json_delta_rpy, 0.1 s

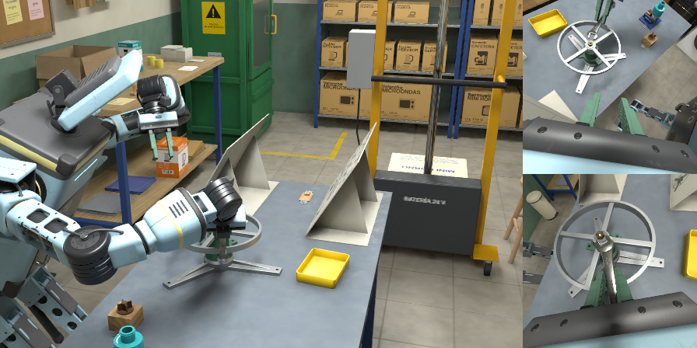R 571 -140 146, -13 63 -77, 98 21 1, 17. L 360 112 269, 25 -52 -82, -90 -43 0, 34. Base. Camera 816 -1514 847, -10 93 -36, 99 10 0

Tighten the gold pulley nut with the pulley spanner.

{"right": {"position": {"x": 0.4, "y": 0.2, "z": -0.2}, "grip": 0.06}}
